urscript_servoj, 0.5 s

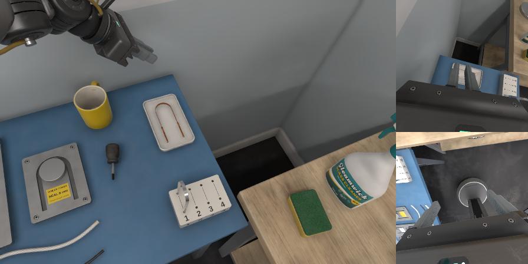R joints 145 -15 -124 87 -39 55 -158, 449 84 285, 0 0 -100, 0 -100 0, 110. L joints -31 122 -10 70 -3 32 -61, 589 712 213, 67 -7 -74, -7 -100 3, 14. Torso joints 696. Camera 421 277 674, 31 40 -86, 86 -50 8
servoj([2.5337, -0.2646, -2.1592, 1.5106, -0.6734, 0.9622, -2.7607]) # right
rq_move(0) # right
servoj([-0.5475, 2.1367, -0.1697, 1.2155, -0.0476, 0.5633, -1.0689]) # left
rq_move(223) # left
set_torso([0.696])

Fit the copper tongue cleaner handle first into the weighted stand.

servoj([2.5335, -0.2650, -2.1595, 1.5099, -0.6735, 0.9633, -2.7610]) # right
servoj([-0.6679, 2.1264, -0.1208, 1.0963, 0.0470, 0.6747, -1.1679]) # left
